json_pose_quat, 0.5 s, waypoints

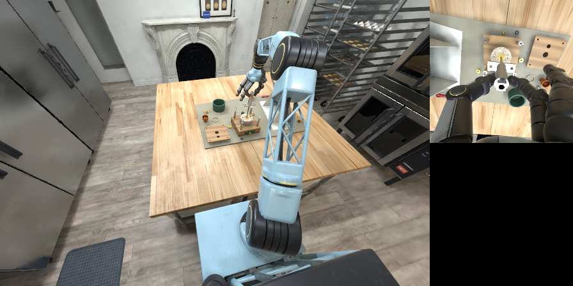R 838 -268 1240, 0 1 -100, -9 100 1, 23, tips 0 -24 176, 30 94 176, 0 22 178, -30 96 176. Base. Camera 15 186 1794, 62 -14 -77, -22 -98 0
{"arm": {"position": [0.838, -0.268, 1.240], "rotation": [0.000, 0.044, -0.999, -0.003], "gripper": 0.023, "thumb": [0.000, -0.024, 0.176], "index": [0.030, 0.094, 0.176], "middle": [0.000, 0.022, 0.178], "ring": [-0.030, 0.096, 0.176]}, "base": [0.000, 0.000, 0.000]}

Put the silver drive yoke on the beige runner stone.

{"arm": {"position": [0.838, -0.268, 1.172], "rotation": [0.000, 0.063, -0.998, -0.003], "gripper": 0.008, "thumb": [0.000, -0.011, 0.172], "middle": [0.000, 0.001, 0.169]}}
